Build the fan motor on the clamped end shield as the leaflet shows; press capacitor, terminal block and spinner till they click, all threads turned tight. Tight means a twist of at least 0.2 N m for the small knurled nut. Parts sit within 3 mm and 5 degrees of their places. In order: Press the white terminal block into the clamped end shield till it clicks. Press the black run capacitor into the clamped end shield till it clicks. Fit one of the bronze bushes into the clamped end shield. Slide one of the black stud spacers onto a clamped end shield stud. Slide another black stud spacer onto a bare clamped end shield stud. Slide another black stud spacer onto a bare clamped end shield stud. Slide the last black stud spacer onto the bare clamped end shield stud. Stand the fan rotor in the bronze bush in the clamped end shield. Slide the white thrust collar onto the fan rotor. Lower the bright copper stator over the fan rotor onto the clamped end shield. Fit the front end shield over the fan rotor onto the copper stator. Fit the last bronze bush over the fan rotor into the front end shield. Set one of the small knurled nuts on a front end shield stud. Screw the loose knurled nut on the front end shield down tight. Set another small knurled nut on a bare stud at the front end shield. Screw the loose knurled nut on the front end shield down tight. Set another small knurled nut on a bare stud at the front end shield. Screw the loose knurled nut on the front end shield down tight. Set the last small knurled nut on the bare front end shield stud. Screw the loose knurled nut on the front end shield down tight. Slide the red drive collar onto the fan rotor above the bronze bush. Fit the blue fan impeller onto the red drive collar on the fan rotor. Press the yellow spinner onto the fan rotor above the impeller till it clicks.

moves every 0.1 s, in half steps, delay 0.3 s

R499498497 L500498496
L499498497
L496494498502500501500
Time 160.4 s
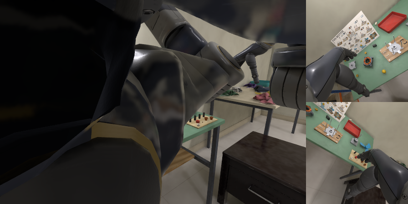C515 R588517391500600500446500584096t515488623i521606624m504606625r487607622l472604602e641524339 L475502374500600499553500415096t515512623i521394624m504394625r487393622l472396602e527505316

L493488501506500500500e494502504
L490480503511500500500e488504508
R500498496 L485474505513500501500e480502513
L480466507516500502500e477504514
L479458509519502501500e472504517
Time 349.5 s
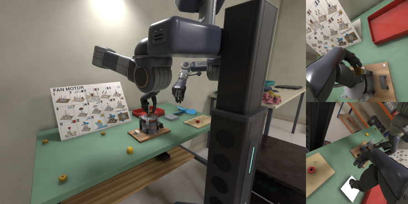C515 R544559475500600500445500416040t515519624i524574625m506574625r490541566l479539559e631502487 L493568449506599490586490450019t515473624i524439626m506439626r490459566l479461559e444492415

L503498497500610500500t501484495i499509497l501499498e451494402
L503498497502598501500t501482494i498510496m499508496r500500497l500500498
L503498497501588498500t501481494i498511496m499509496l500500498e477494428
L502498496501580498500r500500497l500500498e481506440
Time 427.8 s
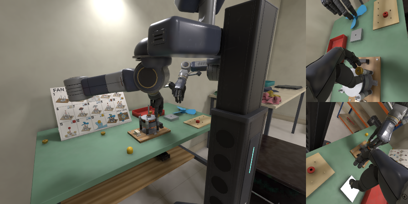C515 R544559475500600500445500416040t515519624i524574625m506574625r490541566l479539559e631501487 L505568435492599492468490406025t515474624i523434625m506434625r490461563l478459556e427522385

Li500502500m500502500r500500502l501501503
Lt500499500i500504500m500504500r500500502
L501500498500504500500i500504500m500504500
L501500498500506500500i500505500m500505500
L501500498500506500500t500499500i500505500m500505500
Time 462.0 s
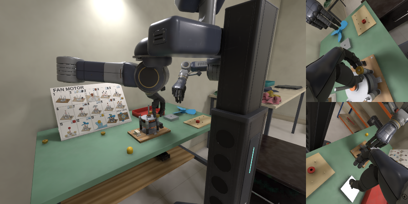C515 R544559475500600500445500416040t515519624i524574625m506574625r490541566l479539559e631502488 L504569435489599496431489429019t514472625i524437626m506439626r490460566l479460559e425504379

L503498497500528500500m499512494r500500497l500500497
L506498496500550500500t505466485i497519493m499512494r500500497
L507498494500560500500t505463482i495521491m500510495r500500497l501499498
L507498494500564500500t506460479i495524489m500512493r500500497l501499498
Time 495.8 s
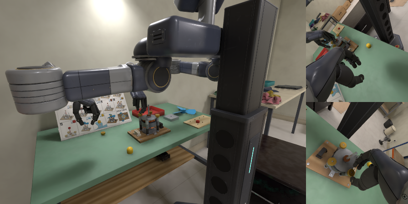C515 R480563437490599506557510419027t515526624i524568625m506568625r490540566l478539559e535505487 L428558388500600500404500471026t515474624i524432625m506432625r490460566l478461559e440511320

Rt500502500i500499500m500499500
Rt500507498i500497499m500497499r500500497l501500498
Rt499500500i500501500m500501500r501500500l501500500
Rt500499500i500501500r500500501
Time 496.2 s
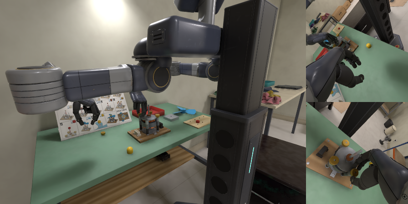C515 R480567437490599506557510419024t515527624i524566625m506566625r490540566l478539559e535508487 L428559388500600500404500471026t515474624i524432625m506432625r490460566l478461559e440511320

Rm500502501e500510500
Re500524500 Le500502500
Rt500502500i500499500m500498500e502530501
R504500502500502500500t500505500i500496500m500495500
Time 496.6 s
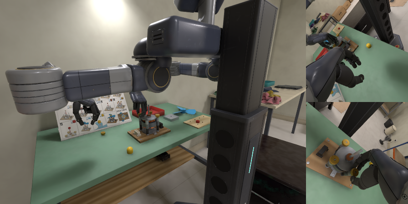C515 R480568437490599506557510419024t515527624i524566625m506566625r490540566l479539559e535508487 L428559388500600500404500471026t515474624i524432625m506432625r490460566l478461559e440511320

R502500501500504500500t500500501m500495500
R503498499500504500500t500499500i500496500m500495500
R503500499500506500500i500501500m500495500
R503500499500506500500m500495500
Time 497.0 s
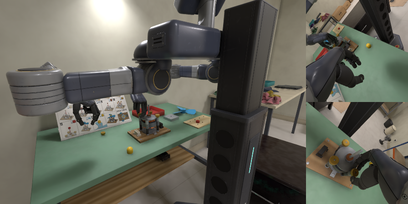C515 R480568437490599506557510418022t515528624i524565625m506565625r490540566l479539559e535513487 L428559388500600500404500471026t515474624i524432625m506432625r490460566l478461559e440512320

R502498501502508501500t501504499i500499500m500499499e504512502
R502498501502542501500t501510498i500495499m500497498r500500498l500500499
R502502501499588502500t501511498r500500497l500500497
R502500501499610502500t501511498i499495499m499494498e568506545
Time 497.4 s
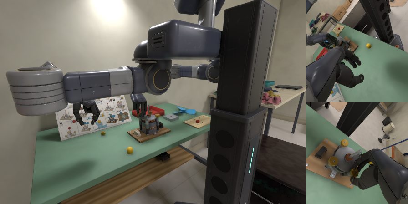C515 R480568437490599506554510416020t515526624i524564625m506560626r490540566l479539559e535513488 L428558388500600500404500471026t515474624i524432625m506432625r490460566l478461559e440512320

R500500500500616500500t502513497i499495499m499494498r500500497l501500497e564480539
R501500498500608500500t503514496i499493498m499492496r500500497
R501500498499596502500t503516495i499492497m500492496l501501498
R501500498499590502500t504519494i498491497m500491496r500500497l500500498e526448511
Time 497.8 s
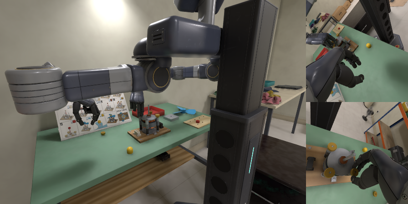C515 R480567438495599511502511401017t514529624i524562625m506560625r490540564l479539557e546516495 L428559388500600500404500471026t515474624i524432625m506432625r490460566l478461559e440511320

R503498499499586502500l500500498
R503498499499580502500r500501497l500500498e500454496
R503500499500580500500l500501498e487498495
R501500498500586500500
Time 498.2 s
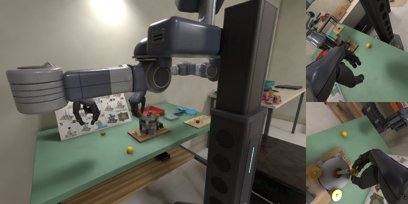C515 R480568438504599512433511426016t514529624i524561625m506559625r490540561l479540554e555507499 L428559388500600500404500471026t515474624i524432625m506432625r490460566l478461559e440511320

R501500498500590500500r500501498l500501499
R501500498500596500500
R501500498500604500500
R501498498502610501500r499501499l500501499e423496449
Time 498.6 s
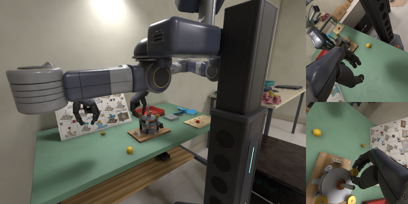C515 R480568438510599507403511480016t514530624i523561625m506559625r490541558l479540552e553502498 L428558388500600500404500471026t515474624i524432625m506432625r490460566l478461559e440511320

R503498499502614501500
R503500499503616499500e426510438
R503500499501616498500e438478436
R501498498501586498500e457460446
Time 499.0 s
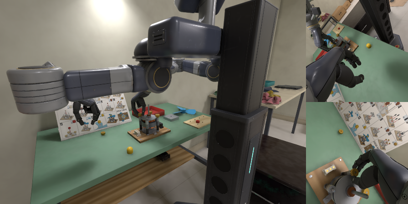C515 R480568438512599498416511553016t513529624i523561625m506559625r490542556l478541551e539501490 L428558388500600500404500471026t515474624i524432625m506432625r490460566l478461559e440511320

R501498498502538501500
hold
Rt506519494r500501500
Rm500492496
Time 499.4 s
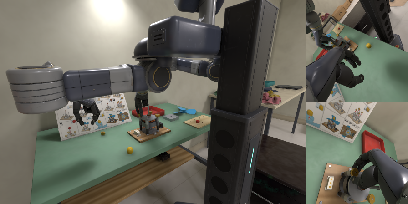C515 R480568438508599490479511597016t513530624i523561625m506559625r489542556l478542551e527498478 L428559388500600500404500471026t515474624i524432625m506432625r490460566l478461559e440511320

Rt503509498i500496499m500496499
R499498497499496497500t499500500i500501500m499500500r500499500
R497494497499466497500t500498500i500502500m500502500
R497488497500420500500t500497500i500503500m500503500e536476534
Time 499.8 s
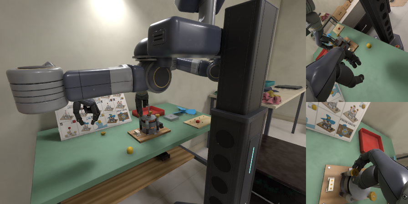C515 R480568438506599491482510598016t513530624i523561625m506560625r490543556l478542551e526498477 L428558388500600500404500471026t515474624i524432625m506432625r490460566l478461559e440511320

R499488497500390500500i500502500e556470549
R503494497500382500500m500500499e569482558
R505498498500384500500t501500500m500503500r500499502l500499501
R503500497500386500500t501501500m500503500e575504554
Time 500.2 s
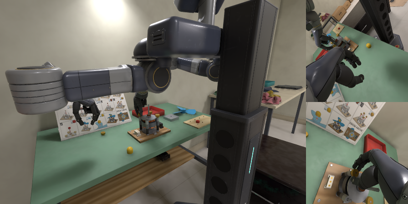C515 R479567438510599493455511589021t513527624i523564625m506563626r490542556l478542550e530495481 L428559388500600500404500471026t515474624i524432625m506432625r490460566l478461559e440511320

R503500497499396502500t501501500i500501500r500499506l501498505e568496540
R503498497499408502500t501501500r500499504l501498504
R503498497498416499500l500499502e540520525
R503500499498420499500r500500502l500500502
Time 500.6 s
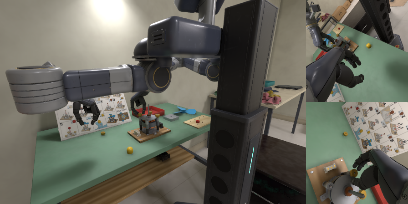C515 R480566438513599503403512522024t513526624i523565625m506566625r490541557l478541551e545493492 L428558388500600500404500471026t515474624i524432625m506432625r490460566l478461559e440511320

R504500500497420501500r500500502
R504500500499420502500r500500502
R504500500500414500500r500500502l501500502e492580503
R505500498500406500500
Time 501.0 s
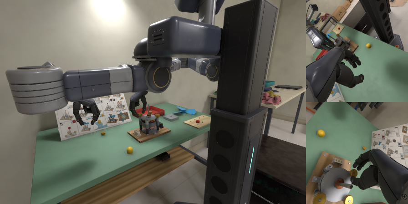C515 R480566437508599510410512458024t514527624i523566625m506566625r490540562l478539555e554497498 L428558388500600500404500471026t515474624i524432625m506432625r490460566l478461559e440511320

R505500498500400500500
R506500500502392501500e442530468
R506502500500384500500r500500501l500500501e430512459
R506508502500382500500
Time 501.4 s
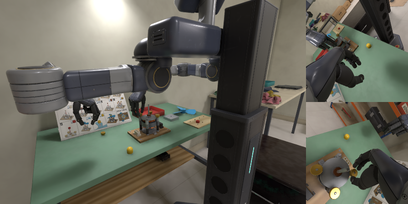C515 R480566437501599512454511412024t514527624i523566625m506566625r490540564l479539558e553512499 L428558388500600500404500471026t515474624i524432625m506432625r490460566l478461559e440511320

R504510502500400500500e433500451
R503506499502446501500e464492472
hold
R504498502
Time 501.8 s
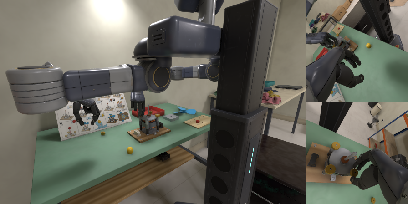C515 R480567437491599507536510407024t514527624i523566625m506566625r490540565l479539559e539517490 L428559388500600500404500471026t515474624i524432625m506432625r490460566l478461559e440511320

hold
Rt501501500
R503500499500500500500t501503500i500498500m500497500r500500501l500500501
R503500499500502500500t500505500i500495500m500495500
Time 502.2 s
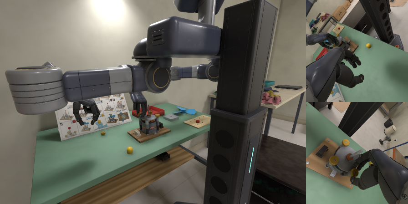C515 R480568437489599505557511419024t514527624i523566625m506566625r490540565l479539559e535516487 L428558388500600500404500471026t515474624i524432625m506432625r490460566l478461559e440511320

R503500499500504500500t500501500m500495500
R503498499500504500500i500495500m500495500
R503498499500506500500t500502500i500499500m500499500
R502500501500506500500t501510498i499497499m500497498r500500499l501500499
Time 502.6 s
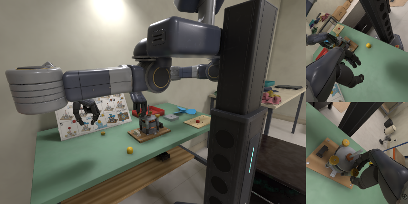C515 R480568437490599506557511418021t515528625i524564625m506564626r490540566l478539560e535516487 L428559388500600500404500471026t515474624i524432625m506432625r490460566l478461559e440511320

R502500501500508500500t502518495i499494498m500495497r500500497l501500497
R503500499500544500500t502522493i498490497m500491496
R501500498502588501500i498489496r500500497l501500497e555504540
R501498498501610503500r500500497l501500498
